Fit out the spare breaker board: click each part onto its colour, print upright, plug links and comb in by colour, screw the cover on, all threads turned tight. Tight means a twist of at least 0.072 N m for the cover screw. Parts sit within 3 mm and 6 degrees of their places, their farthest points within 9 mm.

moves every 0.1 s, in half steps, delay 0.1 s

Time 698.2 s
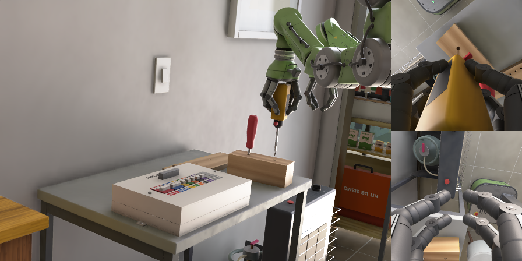C512 R611564699500600500589500455014t519485646i518515647m482515647r482484647e645524633 L567560639502600502404503472018t520517645i518482645m482483645r482518645e587521566

hold
hold
hold
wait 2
L499496496
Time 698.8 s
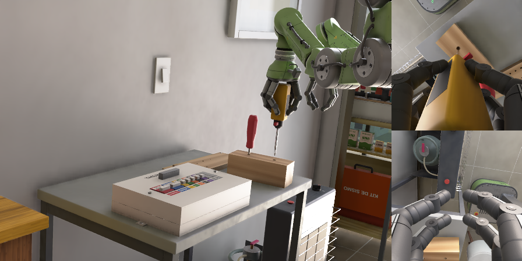C512 R611564699500600500589500455014t519485646i518515647m482515647r482484647e645524633 L567560639502600503404503472018t520517645i518482645m482483645r482518645e587521566

L497496494
hold
hold
hold
L503502497
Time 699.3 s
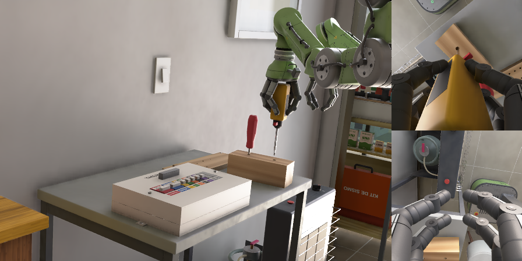C512 R611564699500600500589500455014t519485646i518515647m482515647r482484647e645524633 L566560638502600503404503472018t520517645i518482645m482483645r482518645e587521566

L504508496
L503510497
L500510497
L500510497
